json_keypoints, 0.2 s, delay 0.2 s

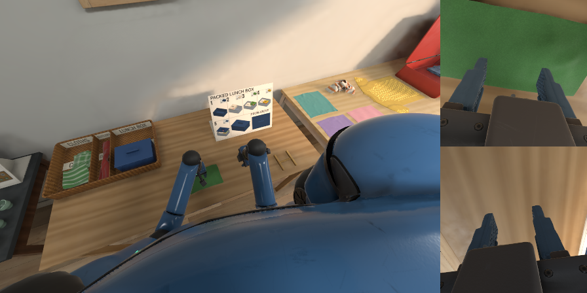R 382 -260 883, 26 0 -96, 96 0 26, 47. L 397 -8 817, 0 0 -100, 0 -100 0, 66. Base. Camera 95 -24 1597, 49 -18 -85, -35 -94 0
{"right": {"points": [350.2, -260.5, 998.7, 349.4, -260.3, 874.1, 414.0, -260.1, 891.7]}, "left": {"points": [397.3, -8.7, 936.8, 397.1, -51.3, 816.6, 396.8, 34.7, 816.9]}, "base": [0.0, 0.0, 0.000]}

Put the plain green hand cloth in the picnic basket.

{"right": {"points": [349.9, -260.2, 998.9, 349.1, -260.1, 874.3, 413.7, -259.9, 891.9]}, "left": {"points": [396.4, -8.9, 928.8, 396.4, -51.7, 808.7, 395.9, 34.3, 808.9]}, "base": [0.1, -0.1, 0.000]}
